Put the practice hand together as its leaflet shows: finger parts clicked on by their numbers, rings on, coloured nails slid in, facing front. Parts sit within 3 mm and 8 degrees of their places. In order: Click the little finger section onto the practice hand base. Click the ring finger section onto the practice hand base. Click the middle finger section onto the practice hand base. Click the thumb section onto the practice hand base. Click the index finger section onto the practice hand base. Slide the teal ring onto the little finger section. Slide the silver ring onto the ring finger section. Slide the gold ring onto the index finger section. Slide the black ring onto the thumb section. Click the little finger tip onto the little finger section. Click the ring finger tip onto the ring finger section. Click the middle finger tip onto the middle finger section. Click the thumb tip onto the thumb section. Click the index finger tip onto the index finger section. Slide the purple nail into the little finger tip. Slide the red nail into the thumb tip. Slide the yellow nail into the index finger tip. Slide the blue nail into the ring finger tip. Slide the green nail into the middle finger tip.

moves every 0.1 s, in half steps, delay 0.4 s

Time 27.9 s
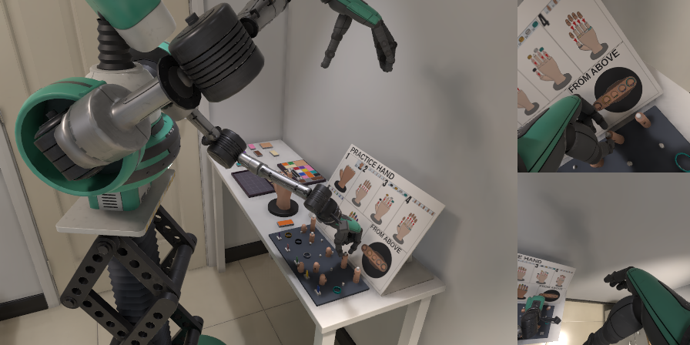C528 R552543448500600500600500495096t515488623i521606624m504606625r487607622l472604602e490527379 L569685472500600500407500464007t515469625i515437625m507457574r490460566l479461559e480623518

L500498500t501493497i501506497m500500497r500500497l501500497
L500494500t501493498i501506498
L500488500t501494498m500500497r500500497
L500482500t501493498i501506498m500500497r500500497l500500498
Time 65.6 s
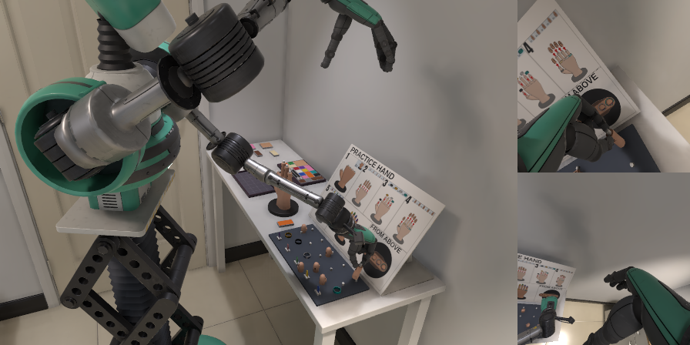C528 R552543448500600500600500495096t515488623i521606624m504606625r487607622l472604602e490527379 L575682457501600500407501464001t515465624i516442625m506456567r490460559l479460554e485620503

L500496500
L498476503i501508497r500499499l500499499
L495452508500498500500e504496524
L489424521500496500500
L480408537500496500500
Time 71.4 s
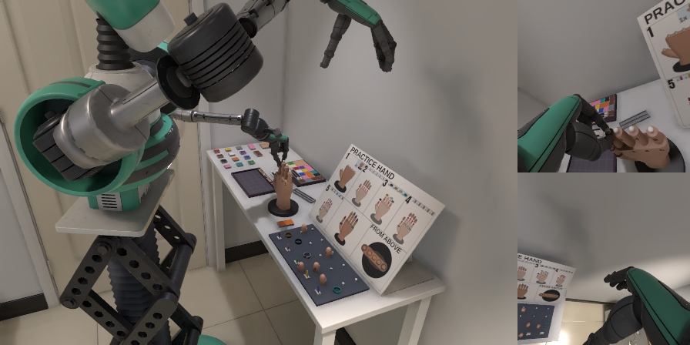C528 R551543448500600500600500495096t515488623i521606624m504606625r487607622l472604602e490527379 L524656563512599507430514430000t515463624i516441625m507455562r490457556l478458551e417608563

L500490500
Lt501492498
hold
hold
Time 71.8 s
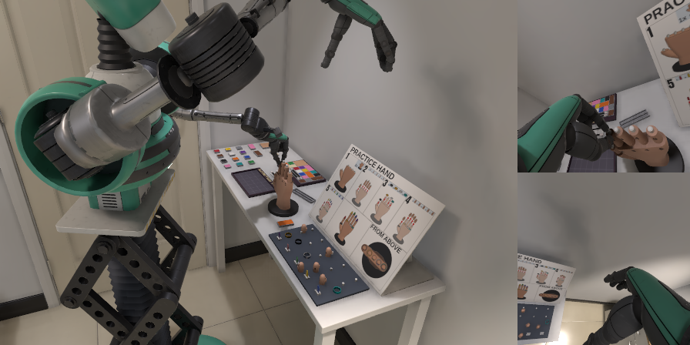C528 R552543448500600500600500495096t515488623i521606624m504606625r487607622l472604602e490527379 L524655563511599507430513430000t515464624i516442625m507455562r490457556l478458551e417607563

hold
L500508500
L500516500
L500522500
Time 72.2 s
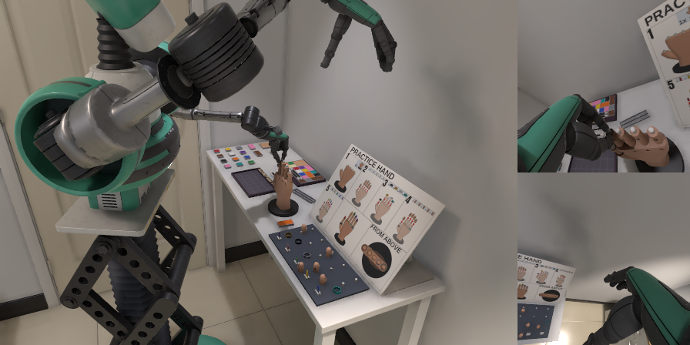C528 R552543448500600500600500495096t515488623i521606624m504606625r487607622l472604602e490527379 L524654563511599507430513430000t515463624i516442625m507455562r490457556l478458551e417607563

L500526500
L498526499
L497528501t501493498i502509498
hold
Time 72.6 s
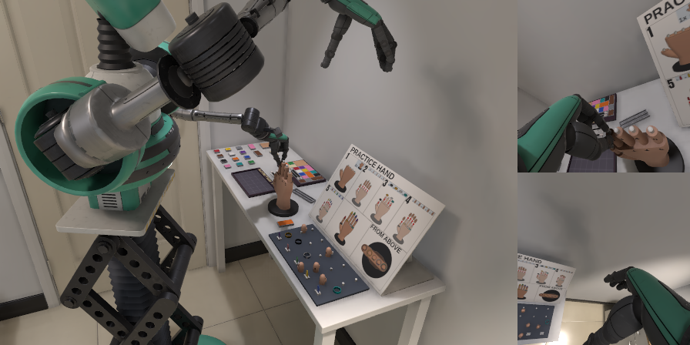C528 R552543448500600500600500495096t515488623i521606624m504606625r487607622l472604602e490527379 L524655563511599507430513430000t515463624i516442625m507455562r490457556l478458551e417608563

L497526501
L497516501
L497508501
L498500499
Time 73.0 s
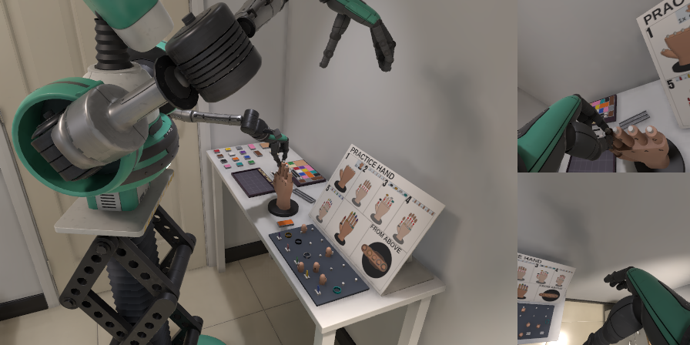C528 R551543447500600501600500495096t515488623i521606624m504606625r487607622l472604602e490527379 L524656563513599508430515430000t515463624i516441625m507455562r490457556l478458551e417608563

L498494499
hold
Lt501491497i501509497
L500498500
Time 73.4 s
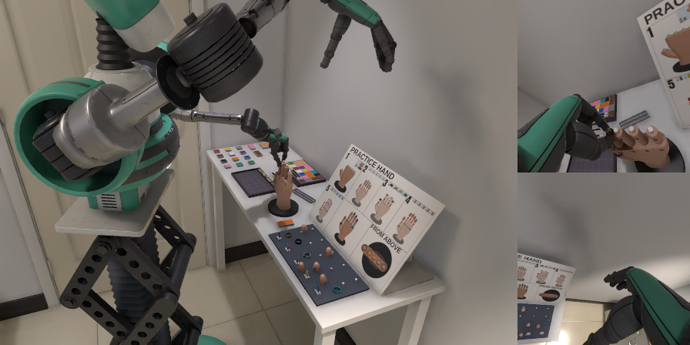C528 R551543448500600500600500495096t515488623i521606624m504606625r487607622l472604602e490527379 L524656563512599507430514430000t515463624i517441626m507455562r490457556l478458551e417608563

hold
hold
hold
L500504500
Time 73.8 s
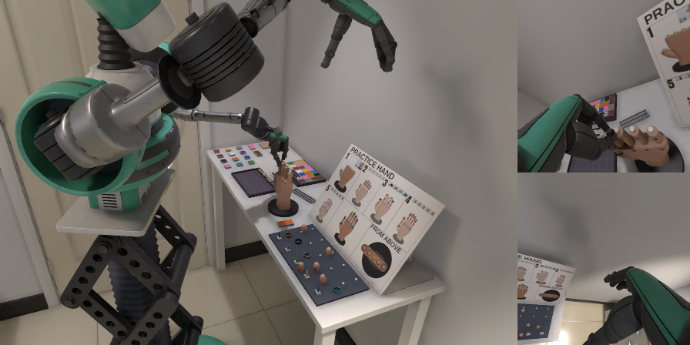C528 R552543448500600500600500495096t515488623i521606624m504606625r487607622l472604602e490527379 L524655563511599507430513430000t515463624i517442626m507455562r490457556l478458551e417608563

L500510500e502498504
L500520500e502500501
L500530500e501504498
L498532499
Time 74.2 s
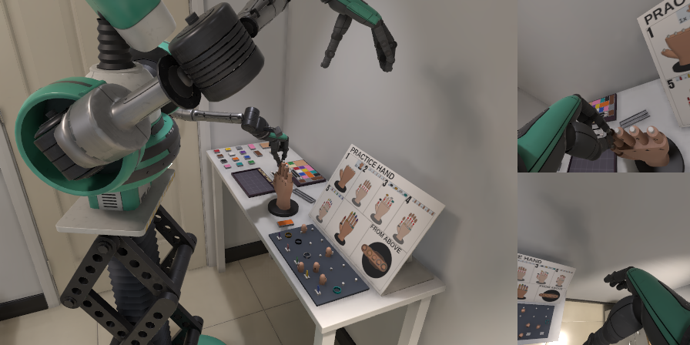C528 R552543448500600500600500495096t515488623i521606624m504606625r487607622l472604602e490527379 L524655563511599507430513430000t515463624i517442626m507455562r490457556l478458551e417608563

L497534501
hold
L497530501
L497518501
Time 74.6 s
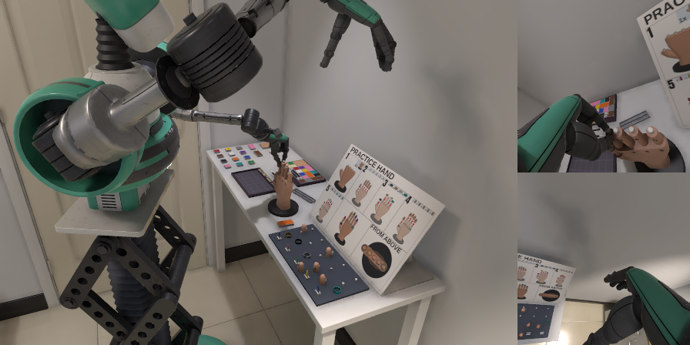C528 R551543448500600500600500495096t515488623i521606624m504606625r487607622l472604602e490527379 L524656563513599508430514430000t514463624i516442626m507455562r490457556l478458551e418608563

L497506501
L497498501
L498494499
hold
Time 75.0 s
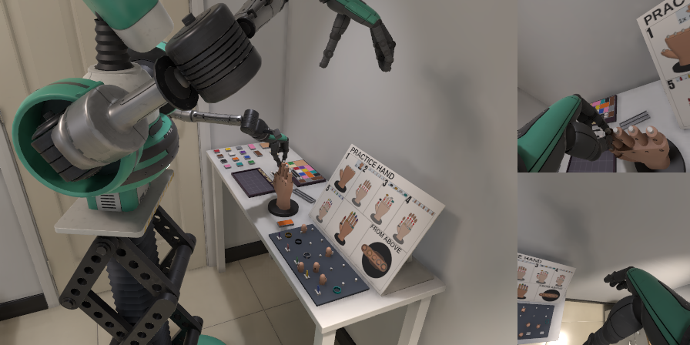C528 R551543447500600501600500495096t515488623i521606624m504606625r487607622l472604602e490527379 L524656563513599508430515430000t514462623i516441626m507455562r490457556l478458551e417608563

L500496500
hold
hold
hold
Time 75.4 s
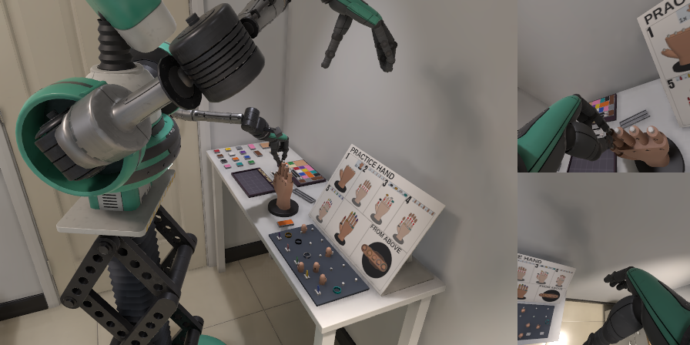C528 R552543448500600500600500495096t515488623i521606624m504606625r487607622l472604602e490527379 L524655563511599507430513430000t515463624i516442626m507455562r490457556l478458551e417608563

L496500500
L491500499t501494498i501507498
Lt500498499i500502499
L496500500t500503501i500497501
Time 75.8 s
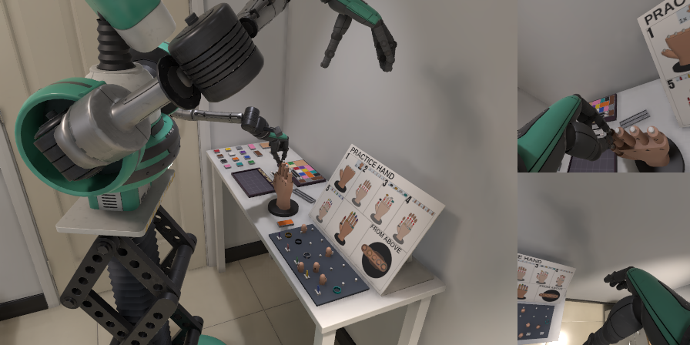C528 R552543448500600500600500495096t515488623i521606624m504606625r487607622l472604602e490527379 L524655563511599507430513430000t515463624i517442626m507455562r490457556l478458551e417608563

Lt500505501i500495501
Lt500505501i500495501
Lt500505500i499496500
Lt500505500i499496500
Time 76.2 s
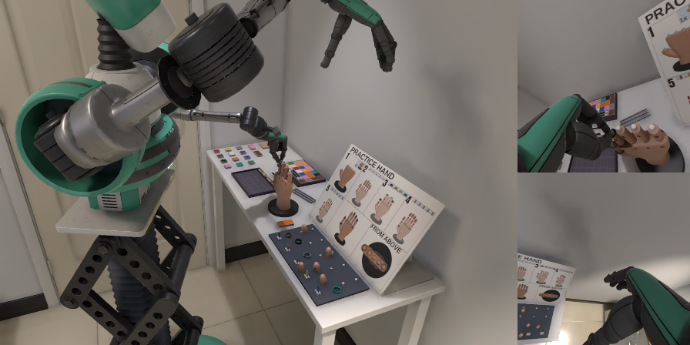C528 R552543448500600500600500495096t515488623i521606624m504606625r487607622l472604602e490527379 L523655563511599507430513430000t515460623i517445625m507455562r490457556l478458551e416608563

Lt500505500
Lt500503501m500501505r500502504l501502502
Li499499500m500501504r500501504l500501503
L501500498499500502500m500501508r500502507l501502506
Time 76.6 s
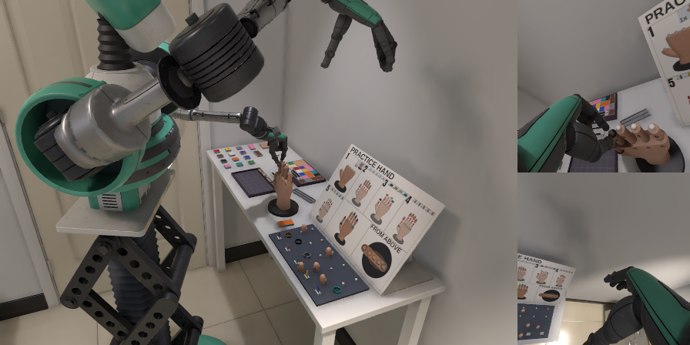C528 R552543448500600500600500495096t515488623i521606624m504606625r487607622l472604602e490527379 L523655563511599507430513430002t515465624i517440626m507455562r490457556l478458551e416608563

L504498498496506507500m500500504
L507494500494510513500r500500504l500500503
L509494501492514516500m500500502r500500502l500500502
L509494501492512516500r500500502l500500502
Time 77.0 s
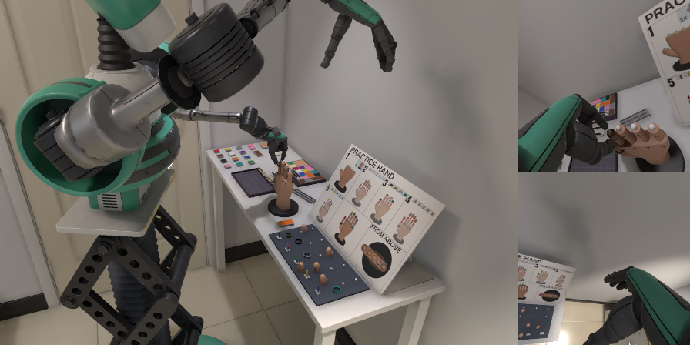C528 R552543448500600500600500495096t515488623i521606624m504606625r487607622l472604602e490527379 L522655563511599506430513430008t515469624i516437626m507456566r490458559l478459553e416608563

L506496499495508511500m500500502e518482516
Lm500500502
Lm500500502r500500501l500501501
Lm500500502
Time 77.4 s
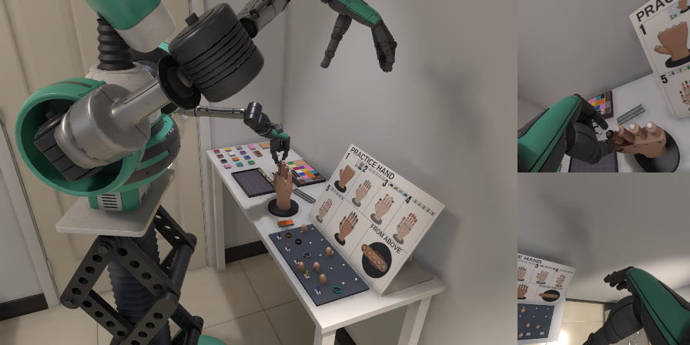C528 R552543448500600500600500495096t515488623i521606624m504606625r487607622l472604602e490527379 L523654563503600501424503435008t515469624i515437626m507457570r490459564l479460558e419605565

Lm499500502
L500500500
L500504500
L499504502500502500500t500495500i500506500
hold
